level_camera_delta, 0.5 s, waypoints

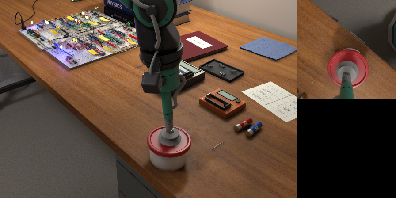R 43 430 488, 11 99 -2, -99 11 12, 0. Camera 470, 0 56 83, 100 0 0

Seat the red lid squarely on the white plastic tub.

R494522502500500500500
